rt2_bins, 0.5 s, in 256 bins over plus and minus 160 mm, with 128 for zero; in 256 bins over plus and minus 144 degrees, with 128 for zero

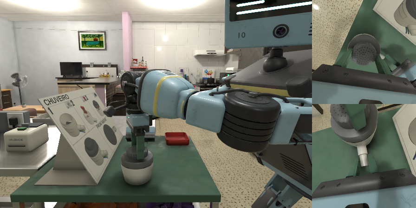R 576 -80 23, 12 62 -77, 98 -19 0, 22. L 591 4 99, 0 0 -100, 14 -99 0, 67. Base. Camera 636 539 341, -19 -97 -18, -98 19 0

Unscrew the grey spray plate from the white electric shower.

0 128 128 128 128 128 128 255 128 128 129 127 128 184 123 128 128 128
